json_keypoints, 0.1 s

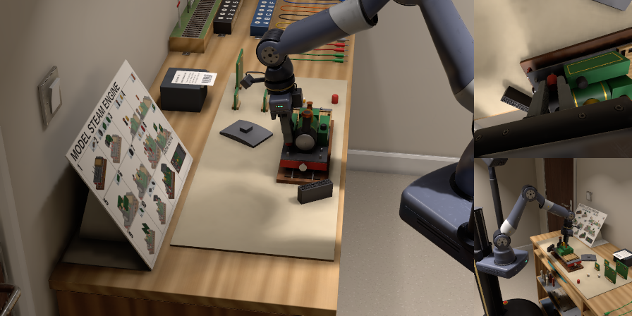R 412 297 951, -11 -13 -98, 75 -66 0, 17. Base. Camera -872 1251 1904, 71 -45 -54, -53 -85 0
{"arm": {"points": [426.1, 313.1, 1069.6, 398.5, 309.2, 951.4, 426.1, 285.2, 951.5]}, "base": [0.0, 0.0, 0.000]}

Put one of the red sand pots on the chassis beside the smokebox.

{"arm": {"points": [426.4, 313.8, 1065.1, 404.9, 304.5, 946.9, 420.3, 291.1, 946.9]}, "base": [0.1, -0.1, 0.000]}
